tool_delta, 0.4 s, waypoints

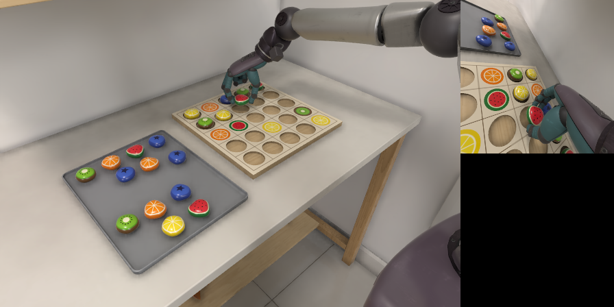R 31 458 821, -1 100 0, -99 -1 13, 37, tips 15 19 124, 24 69 125, 6 71 126, -10 43 56, -22 42 51. Camera 1256, 0 62 78, 100 0 0

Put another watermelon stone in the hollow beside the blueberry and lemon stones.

R499499517500500500486t499509499i500496499m501494498r500499501l501498501
